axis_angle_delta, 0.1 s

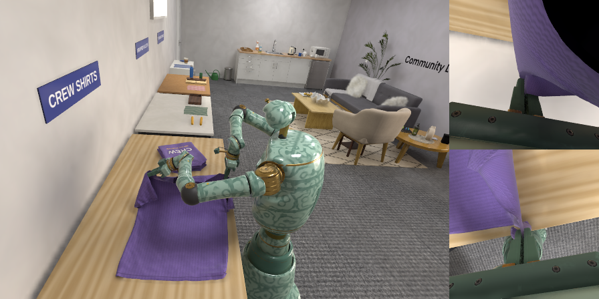R 319 46 1011, 15 7 -99, 45 -89 0, 3. L 674 228 1011, 80 33 -50, -37 93 1, 3. Base. Camera -51 1146 1781, 30 -83 -46, -92 -38 9

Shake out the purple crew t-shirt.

right position: 0.0 0.0 0.2; rotation: -0.04 0.14 -0.99 0.1; gripper: 0.0
left position: 0.0 0.0 0.0; rotation: 0.30 -0.58 -0.76 0.1; gripper: 0.1
base: 0.0 0.0 0.0
